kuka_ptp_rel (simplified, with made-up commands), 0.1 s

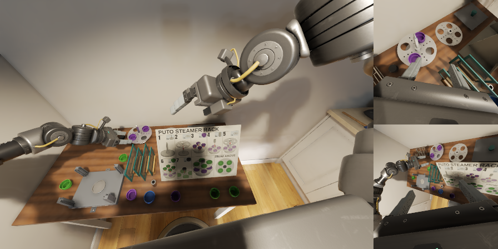R joints 123 34 -76 144 -68 6 22, 394 -78 1301, 39 50 -77, 27 -87 -42, 110. L joints 75 52 -97 94 -30 3 -110, 608 245 972, 38 -58 -72, -84 -54 -1, 68. Torso joints 841. Base. Camera 128 -14 1536, 67 -12 -73, -18 -98 0

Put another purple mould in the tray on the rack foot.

L: PTP_REL {A1 1.53, A2 1.04, A3 -0.52, A4 4.14, A5 -3.40, A6 -0.89, A7 0.06}
